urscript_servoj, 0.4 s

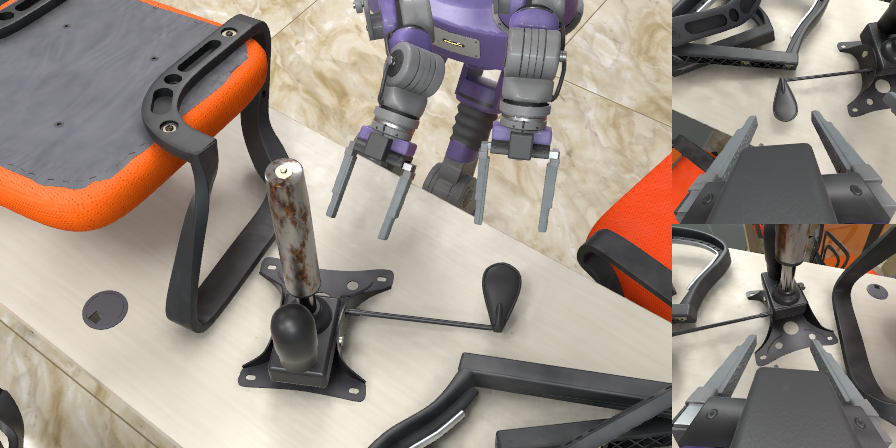R joints -43 36 126 -41 48 52, 538 228 117, 74 10 -67, 12 -99 0, 80. L joints 29 6 127 5 48 -3, 427 423 148, 51 26 -82, 45 -89 0, 80. Torso joints 282. Camera 1169 775 1185, -45 -42 -79, -62 78 -7
servoj([-0.7531, 0.6347, 2.2010, -0.7217, 0.8431, 0.9067]) # right
rq_move(1) # right
servoj([0.4980, 0.1099, 2.2246, 0.0949, 0.8413, -0.0456]) # left
rq_move(0) # left
set_torso([0.282])

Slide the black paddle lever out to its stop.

servoj([-0.7535, 0.6184, 2.2017, -0.7230, 0.8449, 0.9081]) # right
rq_move(0) # right
servoj([0.5007, 0.0912, 2.2095, 0.0979, 0.8393, -0.0492]) # left
